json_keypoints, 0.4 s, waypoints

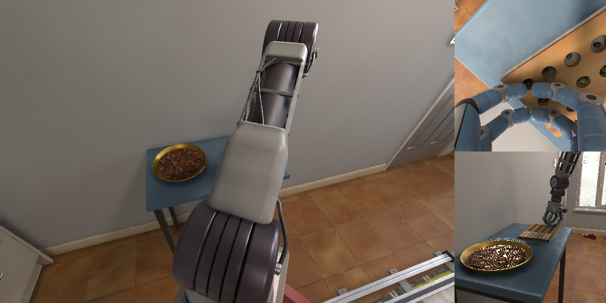R 230 -642 20, 1 -20 -98, 100 8 0, 5, tips 18 -11 130, 18 10 130, -18 8 131, -18 -8 131. Head -69 42. Camera 173 112 707, 27 -70 -66, -93 -36 0
{"arm": {"points": [227.8, -618.7, 137.2, 217.2, -643.4, 19.6, 241.8, -641.5, 19.5], "thumb": [18.4, -11.0, 130.0], "index": [18.4, 9.6, 130.0], "middle": [-18.4, 7.9, 130.9], "ring": [-18.4, -7.9, 131.1]}, "head": [-1.198, 0.727]}

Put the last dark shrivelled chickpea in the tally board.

{"arm": {"points": [227.8, -618.7, 140.6, 216.1, -643.5, 23.0, 242.9, -641.4, 23.0], "thumb": [18.4, -12.5, 130.1], "index": [18.4, 12.7, 130.3], "middle": [-18.4, 12.7, 130.4], "ring": [-18.4, -12.6, 130.6]}}
